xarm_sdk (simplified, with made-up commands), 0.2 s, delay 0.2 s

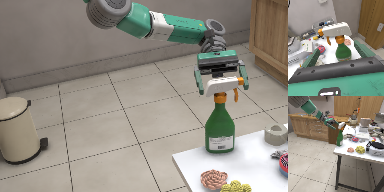R 347 379 175, 91 -25 -33, -28 -96 -2, 110. Camera 1094 -8 648, -85 18 -50, 27 96 -10
arm.set_servo_cartesian([347.1, 378.9, 175.3, -176.1, -70.8, -19.7])
arm.set_gripper_position(850)

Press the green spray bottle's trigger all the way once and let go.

arm.set_servo_cartesian([310.0, 388.3, 201.3, -177.5, -61.9, -18.3])
